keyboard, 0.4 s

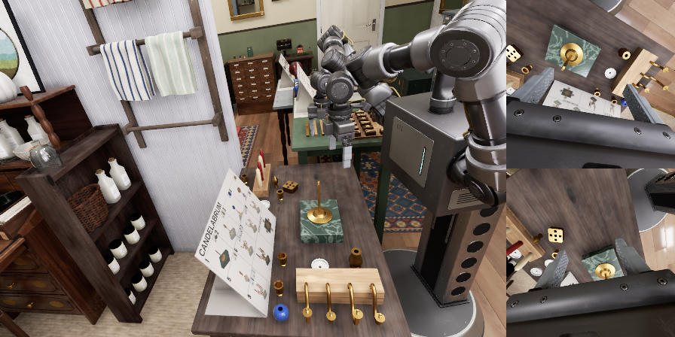R 218 498 1046, 0 100 0, 94 0 -33, 76. L 201 434 742, 0 100 0, 9 0 -100, 110. Base. Camera 780, -8 51 85, 99 15 0

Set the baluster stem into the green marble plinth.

B 0 0 6.1
